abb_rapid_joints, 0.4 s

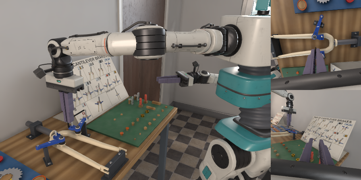R joints 31 6 -66 88 104 -19 -73, 379 269 159, 12 99 0, 99 -12 0, 22. L joints 78 113 -88 70 98 -83 90, 149 754 136, -1 0 -100, 72 69 0, 4. Torso joints 384. Base. Camera -550 754 513, 87 -32 -37, -34 -94 1
T_ROB_R: MoveAbsJ [30.6,6.1,-66.1,88.4,103.7,-18.6,-72.7], vmax, fine, tool0;
T_ROB_R: g_MoveTo 21.9;
T_ROB_L: MoveAbsJ [77.7,113.3,-88.5,70.1,97.7,-82.6,90.3], vmax, fine, tool0;
T_ROB_L: g_MoveTo 4.4;
Set_torso [384.4];
Set_base [0.0,0.0,0.0];

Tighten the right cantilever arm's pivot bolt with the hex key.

T_ROB_R: MoveAbsJ [30.6,6.1,-66.1,88.4,103.6,-18.6,-72.6], vmax, fine, tool0;
T_ROB_L: MoveAbsJ [78.4,112.9,-88.7,73.1,97.4,-82.4,116.4], vmax, fine, tool0;
T_ROB_L: g_MoveTo 0.0;
